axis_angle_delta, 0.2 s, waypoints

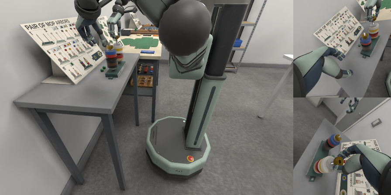R 440 -52 1004, 2 -1 -100, 42 91 0, 24, tips 13 19 105, 20 55 105, 6 56 106, -8 36 47. L 407 260 1036, -15 -30 -94, -91 42 1, 44, tips 13 -11 104, 20 -68 106, 5 -68 105, -8 -34 55. Base. Camera 174 743 1150, 9 -81 -57, -99 -11 0

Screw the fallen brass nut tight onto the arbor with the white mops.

right position: 0.0 0.1 -0.8; rotation: -0.95 -0.33 -0.01 2.1; gripper: 1.0; thumb: 0.1 1.1 -0.2; index: -0.1 -0.4 -0.1; middle: -0.1 -0.6 -0.2; ring: 0.0 0.0 0.0
left position: 0.0 0.0 0.0; gripper: 4.4; thumb: 0.0 0.0 0.0; index: 0.0 0.0 0.0; middle: 0.0 -0.1 0.0; ring: 0.0 0.0 0.0
